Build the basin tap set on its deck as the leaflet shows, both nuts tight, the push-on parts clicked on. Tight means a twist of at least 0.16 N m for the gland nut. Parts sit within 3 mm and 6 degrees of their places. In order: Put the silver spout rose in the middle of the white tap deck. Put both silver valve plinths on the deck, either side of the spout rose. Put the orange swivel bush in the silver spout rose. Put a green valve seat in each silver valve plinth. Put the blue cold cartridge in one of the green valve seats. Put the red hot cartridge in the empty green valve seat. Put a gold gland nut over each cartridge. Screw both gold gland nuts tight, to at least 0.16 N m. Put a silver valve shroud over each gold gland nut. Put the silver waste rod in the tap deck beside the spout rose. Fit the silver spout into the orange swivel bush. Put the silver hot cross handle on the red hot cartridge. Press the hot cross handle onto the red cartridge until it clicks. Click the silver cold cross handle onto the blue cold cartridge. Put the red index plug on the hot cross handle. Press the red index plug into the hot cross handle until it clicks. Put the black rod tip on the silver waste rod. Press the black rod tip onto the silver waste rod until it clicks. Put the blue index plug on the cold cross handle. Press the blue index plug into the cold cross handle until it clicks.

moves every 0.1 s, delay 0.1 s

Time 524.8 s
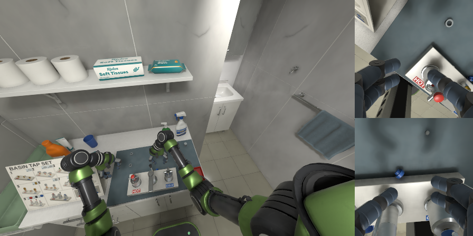C543 R469696346509598484597495525040t500472645i512529647m488528647e528650289 L410670322500600500569500572035t500527646i512474647m488474646e436660246

R481532498491481497500t500504500i500495500m500495500
R486526498493485497500t500502500i500499500m500499500
R492517498t500506498i500496499m500496499
R497508499498495499500t500502500i500499500m500499500
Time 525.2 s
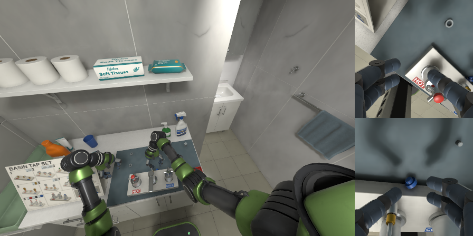C543 R463706345517596477590495544032t500476645i512525647m488524647e520644297 L410670322500600500569500572035t500527646i512474647m488474646e436660246

Rt500505499i500496499m500495499
Rt500500501i500499500m500499500
Rt500498500m500501500
R501499499t500497501m500502501
